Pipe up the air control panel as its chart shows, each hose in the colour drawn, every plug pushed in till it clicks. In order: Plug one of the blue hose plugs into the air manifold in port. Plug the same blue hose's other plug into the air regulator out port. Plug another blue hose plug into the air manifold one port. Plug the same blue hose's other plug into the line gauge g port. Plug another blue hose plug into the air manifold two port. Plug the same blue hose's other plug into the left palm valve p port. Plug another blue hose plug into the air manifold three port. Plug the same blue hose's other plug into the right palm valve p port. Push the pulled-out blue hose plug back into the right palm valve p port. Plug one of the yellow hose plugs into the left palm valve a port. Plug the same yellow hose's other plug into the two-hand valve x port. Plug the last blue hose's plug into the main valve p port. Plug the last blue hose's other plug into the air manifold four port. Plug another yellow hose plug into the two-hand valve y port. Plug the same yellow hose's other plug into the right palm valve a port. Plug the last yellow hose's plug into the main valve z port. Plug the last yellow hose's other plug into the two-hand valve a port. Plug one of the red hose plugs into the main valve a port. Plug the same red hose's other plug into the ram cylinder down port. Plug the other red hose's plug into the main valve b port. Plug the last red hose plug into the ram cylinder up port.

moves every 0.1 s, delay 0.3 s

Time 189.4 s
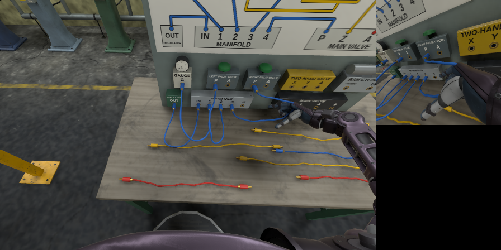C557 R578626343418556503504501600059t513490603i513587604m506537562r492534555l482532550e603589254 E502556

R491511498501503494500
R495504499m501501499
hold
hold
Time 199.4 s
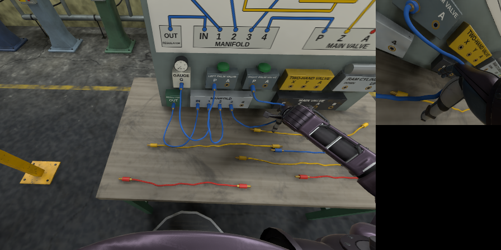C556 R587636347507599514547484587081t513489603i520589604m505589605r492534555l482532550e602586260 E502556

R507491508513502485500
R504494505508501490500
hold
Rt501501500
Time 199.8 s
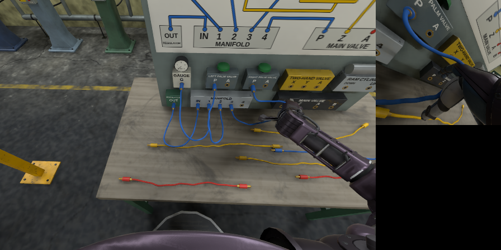C556 R591631351527591531544460580081t512490603i520589604m505589605r492534555l482532550e601589259 E502556

R499500500500501499500
Rt501502500
Rt501502500
hold
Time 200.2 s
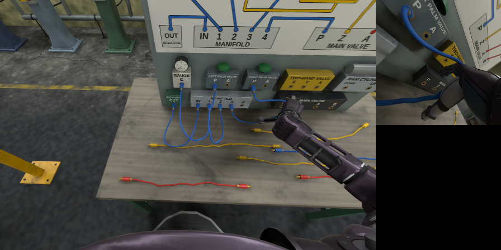C556 R592630353535586537540450577081t512491603i520589604m505589605r492534555l482532550e600591259 E502556

hold
R501499499
R503498498
R505497497
R505497497
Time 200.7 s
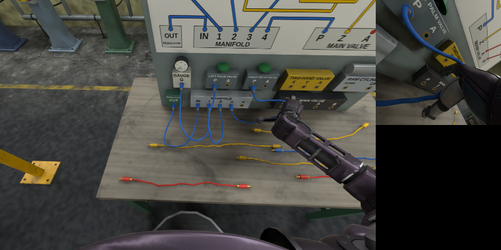C556 R593630353536586537541450577081t513493603i520589604m505589605r492534555l482532550e599591259 E502556

R504498498
Rt500501500
hold
hold
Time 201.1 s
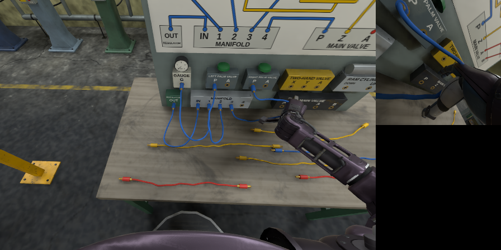C556 R595629352536586537541450577081t513493603i520589604m505589605r492534555l482532550e601590258 E502556

R502498498t500500501
R504497497
R505497497
R505497497
Rt500500499
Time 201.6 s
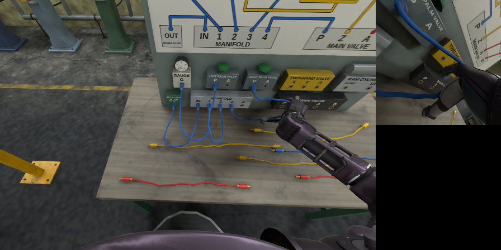C556 R595629351536586537541450577081t513494603i520589604m505589605r492534555l482532550e601589258 E502556

R502498498
hold
hold
Rt500500501
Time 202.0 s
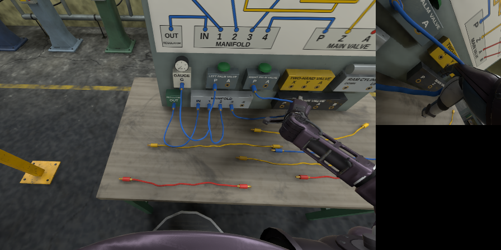C556 R597628350536586537540450577081t514494604i520589604m505589605r492534555l482532550e602588256 E502556

hold
R503498498
R506497497t500500499
R507496497
R507496496t499499499
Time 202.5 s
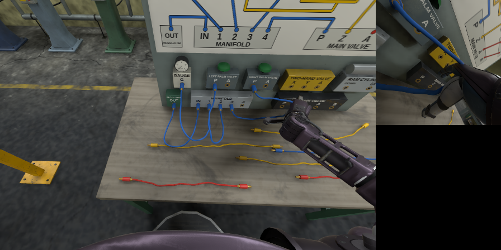C556 R598628350537586536540450577081t513493604i520589604m505589605r492534555l482532550e603588256 E502556

R506497497t499496500
hold
hold
Rt500499500
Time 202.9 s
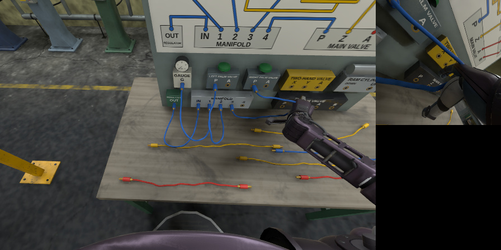C557 R600627349537585536540450577081t513493603i520589604m505589605r492534555l482532550e604586255 E502556

hold
R503498497
R505497496
R508496496
R509496495
R510496495
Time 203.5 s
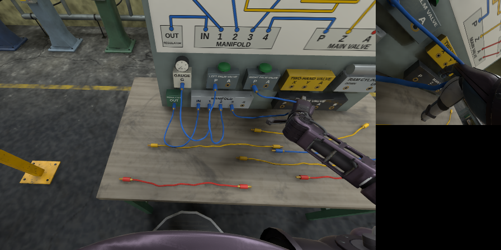C557 R600627349538585536540450577081t512489603i520589604m505589605r492534555l482532550e604586255 E502556

R509496495
hold
hold
hold
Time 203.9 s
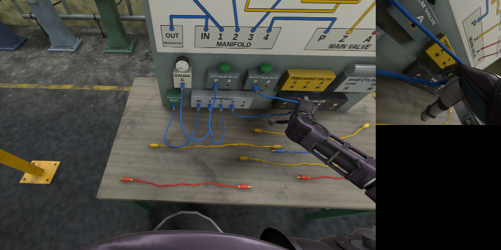C557 R602627348538585536540450577081t512489603i520589604m505589605r492534555l482532550e605585254 E502556

R509497495
R511496494
R513495493
R514495493
R513495494
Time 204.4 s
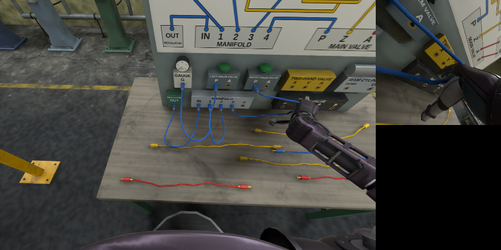C557 R602626348539585535539450577081t512489603i520589604m505589605r492534555l482532550e606585253 E502556

hold
hold
hold
hold
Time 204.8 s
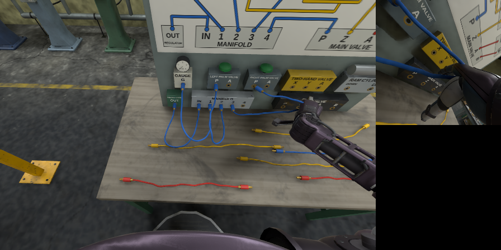C557 R605625346540585535540450577081t512489603i520589604m505589605r492534555l482532550e607583252 E502556

hold
hold
hold
hold
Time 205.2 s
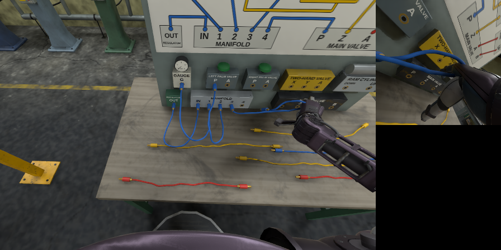C557 R605625347538585536540450577081t512489603i520589604m505589605r492534555l482532550e607582252 E502556

hold
hold
hold
hold
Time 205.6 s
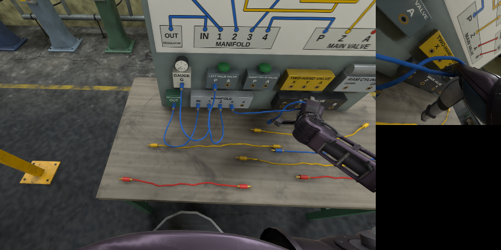C556 R605625347537585536540450577081t512489603i520589604m505589605r492534555l482532550e606582252 E502556

hold
hold
hold
hold
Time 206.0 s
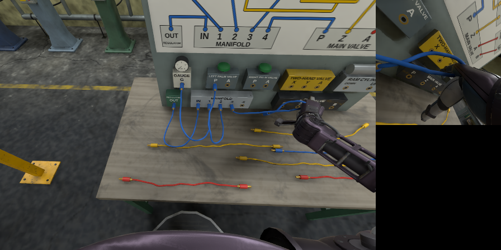C556 R605625347537585536540450577081t512489603i520589604m505589605r492534555l482532550e606582252 E502556

hold
hold
Rt501500500i500501500
Rt516509502i500507498m500504500r500500501
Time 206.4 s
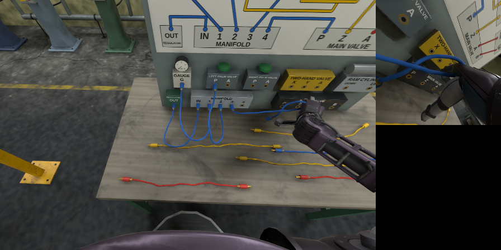C556 R605625347537585536540450577081t512489603i520589604m505589605r492534555l482532550e606582252 E502556

Rt541534497i501515493m499512497r499501517l501500506
Rt549559482i502525483m499528490r496526542l497509527
Rt529574465i502523481m499528487r494570536l488540536
Rt494567462m499521487r494584506l481564516
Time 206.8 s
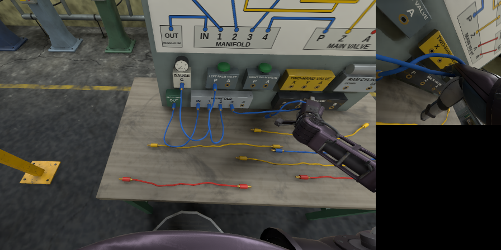C556 R605625347537585536540450577081t517491604i520591603m506591605r492534556l482532550e606582252 E502556

Rt480543475r497556488l487559493
Rt479524487i500505494m499507493r500520488
Rt481514493i500503496r500507493l501509493
R503496498t480509499r500505494l501503497
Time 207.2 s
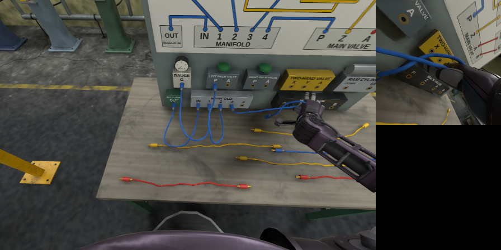C556 R605625347537585536540450577041t566565575i522616587m504622593r486597599l470570588e606582252 E502556

Rt477508502m500501499r500504496
Rt477507501
Rt480507499l500501499
Rt481506499
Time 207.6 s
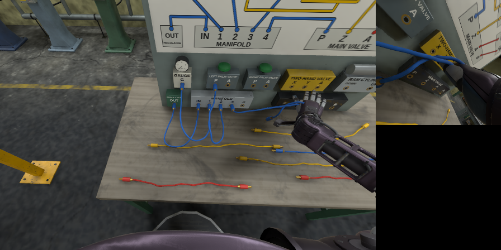C557 R605626347538585536540450577028t554583564i522618585m503628586r485620584l466601573e606583252 E502556

Rt482506499
hold
Rt483506497
Rt482507496
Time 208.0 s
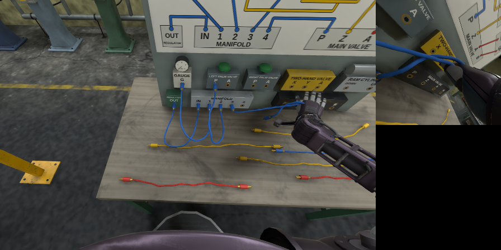C557 R605626347538585536539450577026t547585567i522618585m503629586r485622582l466603572e606583252 E502556

hold
Rt486505497
Rt487505497
Rt488505497
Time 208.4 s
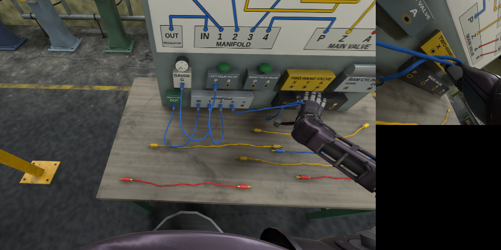C557 R605626347538585536539450577024t543587565i522618585m503629586r485622582l466603571e606583252 E502556

Rt488504498
R499496498t487505498
R490498497e501498501
R483498496501498504500t487504499
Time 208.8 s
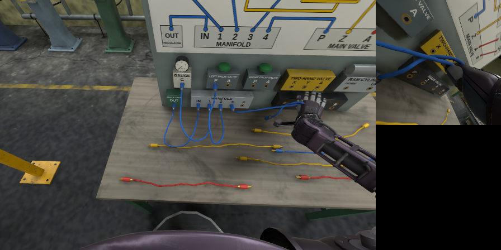C557 R605626347538585536539450577023t545587563i522618585m503629586r485622582l466603571e606583252 E502556

R479497496499495505500
R478495496497492507500
R477493496496489508500t489503499
R478491497494486509500t491503499i500503497
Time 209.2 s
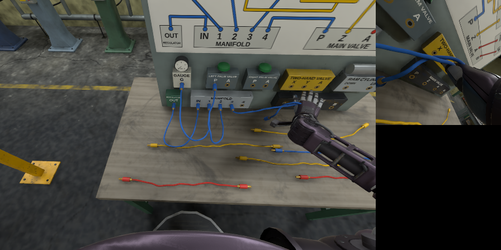C556 R601626346537585536540450577023t546588562i522618585m503629586r485622582l466603571e606583253 E502556

R479490497493485509500t493503499
R480489498493484510500t494502500
R480489497493483510500t493502500i501502497
R481489497493483510500i501501498
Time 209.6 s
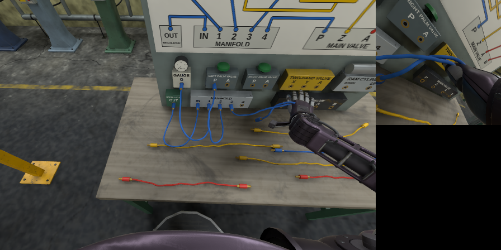C556 R592624345524590536532458585022t541589562i522619584m504629586r485622582l466603571e607579252 E502556

R482490497493483510500i500500499
R485491497493483510500i500499501
R488491497493484510500t494502500
R490492497493484510500t495502500
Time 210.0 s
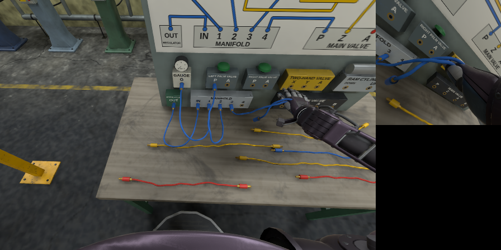C556 R584621344506595529517470594024t544588562i523621580m504629586r485622582l466603571e610572251 E502556

R492492497493484510500t495502500
R495492496493483510500t493502500
R497493496493483510500
R498493497494484511500
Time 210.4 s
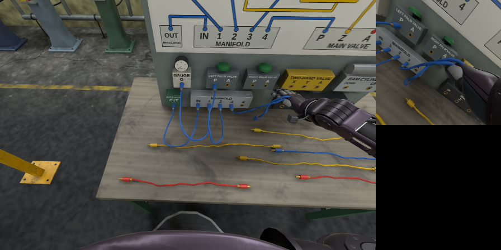C556 R578618343488598519498481598024t546588562i523620581m504629586r485622582l466603571e611567251 E502556

R498493496494484511500
R498491496494483511500t498501500
R498491496494483511500t499501500
R498491496496486509500t500501500
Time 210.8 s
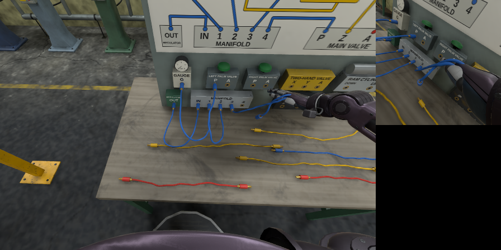C557 R576617341473596504478490597023t542589562i523620581m504629586r485622582l466603571e611566253 E502556

hold
R501492497500498503500t498501499
hold
hold
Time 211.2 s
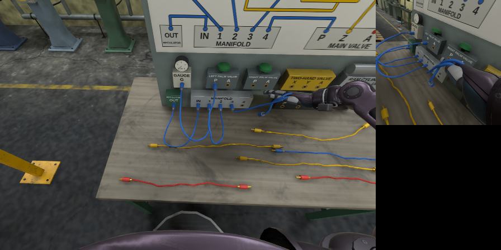C557 R575616339462592488459495591024t545588563i523620581m504629586r485622582l466603571e609570257 E502556

Rt502500499
hold
R503491497t504499500
R505489496t504499500
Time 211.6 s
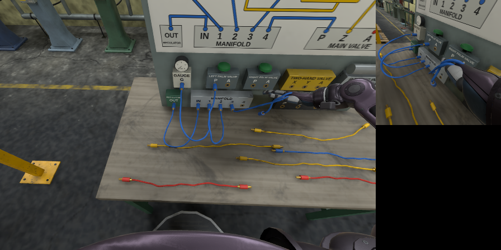C557 R575615339462591486457496590023t542589562i523620581m504629586r485622582l466603571e609570258 E502556

R507487495t504499499
R507486494
R506486495t503499499
Rt506498499
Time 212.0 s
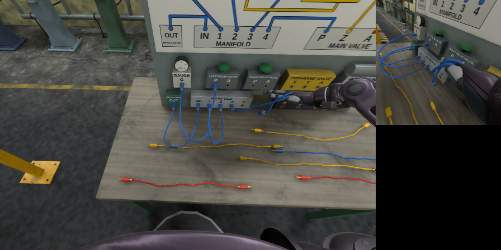C557 R575615338462591485457497590024t545588563i523620581m504629586r485622582l466603571e609570258 E502556

R504489497504500503500t508497499
Rt510497499
Rt511496500
Rt512496500
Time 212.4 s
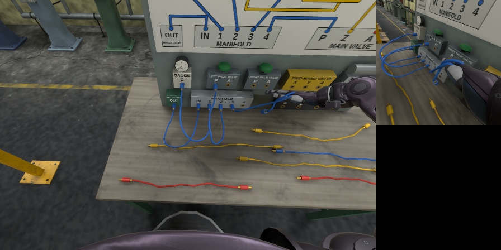C557 R577614337463591484457498590023t540589562i523620581m504629586r485622582l466603571e609569257 E502556

Rt513495499
R505487496t514495499
R507484495t515494498
R508482494
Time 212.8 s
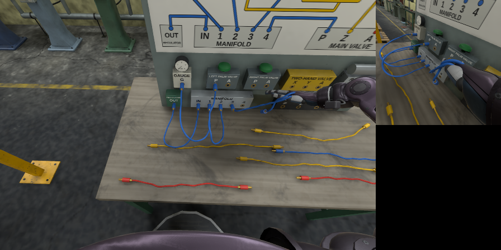C557 R577614337463592485457497590023t541589562i523620581m504629586r485622582l466603571e609569257 E502556

R509481494
R509481494t515494500
R508482494
Rt515494500
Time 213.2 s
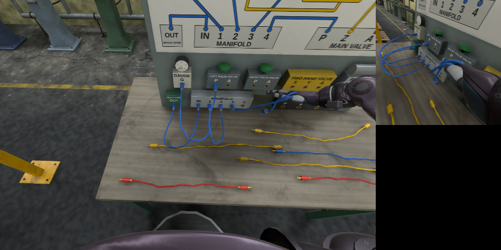C557 R577613336463592484457498590023t540589562i523620581m504629586r485622582l466603571e610568255 E502556

Rt515494500
Rt514494500
Rt515494501
R505485497t515494501
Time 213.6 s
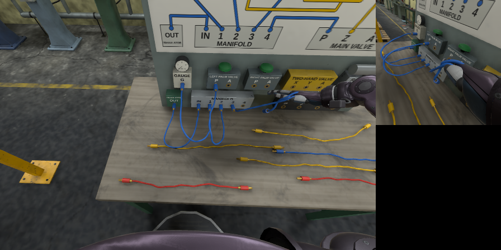C557 R578613335464592483457500590023t539589562i523620581m504629586r485622582l466603571e610567254 E502556

R502489498t515495501
R499494500
R497498500
R497498501t512496500
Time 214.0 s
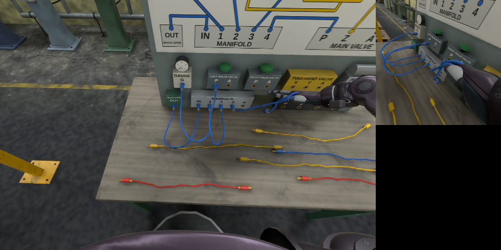C557 R578613336464592483457500590023t537589563i523620581m504629586r485622582l466603571e610567255 E502556

Rt510496500
hold
hold
Rt509497500
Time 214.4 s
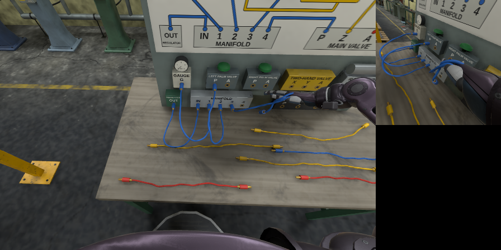C557 R576615338463592485457497590024t541588563i523620581m504629586r485622582l466603571e609570258 E502556

Rt507499499
Rt515492503i498496504m500494506r500499501
Rt525471517i495487513m499463520r501479515l500494506
Rt518446532i492480517m500424508r503441517l505465516
